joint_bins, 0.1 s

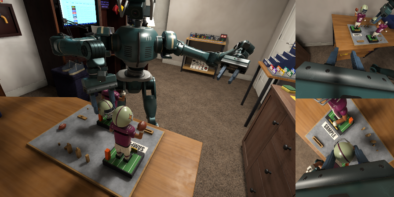R joints 96 32 -86 72 -90 83 12, 609 -171 973, 23 12 -97, 48 -87 0, 55. L joints 53 68 -26 89 -69 73 -39, 534 347 1062, 51 -67 -54, -79 -61 -1, 40. Torso joints 325. Base. Camera 1091 -107 1306, -84 17 -51, 15 99 7

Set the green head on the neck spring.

129 127 130 125 132 131 112 105 128 128 128 128 128 128 128 92 128 128 128 128
